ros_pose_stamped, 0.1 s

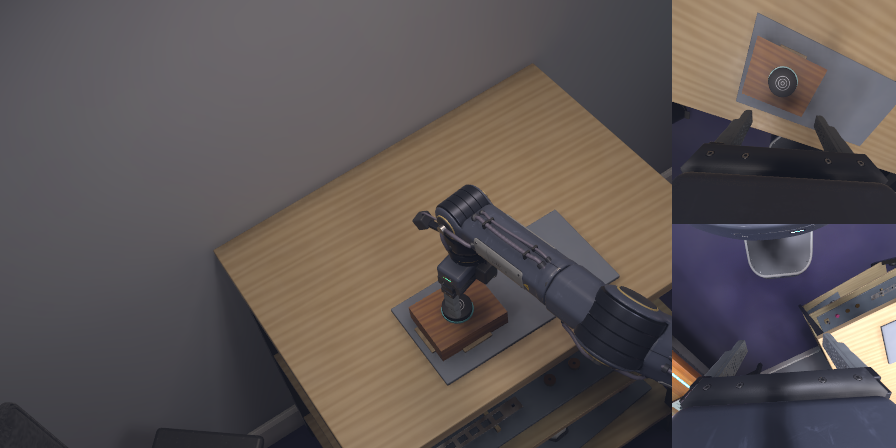R 377 9 252, 0 0 -100, 0 100 0, 110. L 412 623 143, 0 1 -100, 66 -75 0, 90. Camera -468 697 1563, 60 8 -80, -10 -98 -18
right_pose: {position: {x: 0.3771, y: 0.0087, z: 0.2521}, orientation: {x: 0.000, y: -1.000, z: 0.001, w: 0.001}}
right_gripper: {position: 0.1100}
left_pose: {position: {x: 0.4121, y: 0.6232, z: 0.1425}, orientation: {x: -0.936, y: -0.353, z: -0.003, w: 0.002}}
left_gripper: {position: 0.0897}

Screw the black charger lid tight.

right_pose: {position: {x: 0.3771, y: 0.0086, z: 0.2523}, orientation: {x: 0.000, y: -1.000, z: 0.000, w: 0.000}}
left_pose: {position: {x: 0.3876, y: 0.5928, z: 0.1615}, orientation: {x: -0.936, y: -0.353, z: -0.001, w: 0.001}}
